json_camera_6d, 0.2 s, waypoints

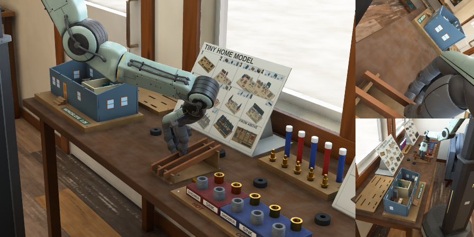R 5 93 1674, 11 86 50, -59 -35 73, 5, tips 20 43 149, 31 67 151, 8 67 151, -13 48 80. Base. Camera 721, 2 -93 -36
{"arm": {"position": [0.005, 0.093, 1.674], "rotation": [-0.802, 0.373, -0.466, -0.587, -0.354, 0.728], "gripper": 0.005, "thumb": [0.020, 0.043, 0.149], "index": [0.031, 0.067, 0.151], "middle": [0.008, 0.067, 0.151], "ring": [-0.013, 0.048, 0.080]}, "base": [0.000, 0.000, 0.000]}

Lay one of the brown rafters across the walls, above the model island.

{"arm": {"position": [0.005, 0.094, 1.674], "rotation": [-0.803, 0.373, -0.466, -0.587, -0.354, 0.728], "gripper": 0.000, "thumb": [0.021, 0.054, 0.145], "index": [0.030, 0.064, 0.148], "middle": [0.008, 0.063, 0.148], "ring": [-0.013, 0.049, 0.077]}, "base": [0.000, 0.000, 0.000]}
